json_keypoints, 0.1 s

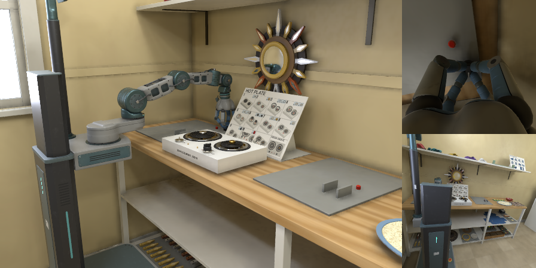R 783 0 37, 7 0 -100, 54 -84 4, 15, tips 0 -18 154, 16 0 154, 0 16 154, -18 0 154. Base. Camera -496 -1543 505, 56 79 -25, 81 -58 -2
{"arm": {"points": [774.5, 0.3, 156.4, 773.5, 15.1, 36.0, 792.4, -14.2, 37.3], "thumb": [0.0, -18.3, 153.9], "index": [16.5, 0.0, 154.0], "middle": [0.0, 15.6, 153.8], "ring": [-17.7, 0.0, 153.8]}, "base": [0.0, 0.0, 0.000]}

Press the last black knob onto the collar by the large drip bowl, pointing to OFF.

{"arm": {"points": [775.3, 0.4, 152.8, 778.0, 8.9, 32.7, 788.8, -7.9, 33.4], "thumb": [0.0, -4.9, 147.3], "index": [-5.5, 0.0, 140.0], "middle": [0.0, -6.4, 139.8], "ring": [3.8, 0.0, 141.5]}}
